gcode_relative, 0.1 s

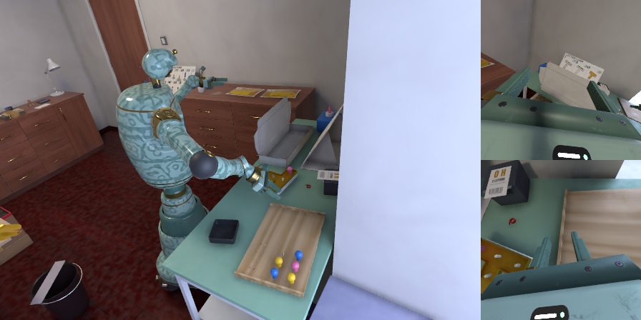R 441 -429 101, 64 -32 -70, -45 -89 0, 40. L 462 409 397, 89 -44 -7, -44 -90 7, 110. Base. Camera 81 -1339 882, 20 83 -52, 95 -30 -13

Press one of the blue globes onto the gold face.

T1 G91 G1 X-13.7 Y-19.6 Z0.2 A0.1 B-0.1 C-1.8 S40.3
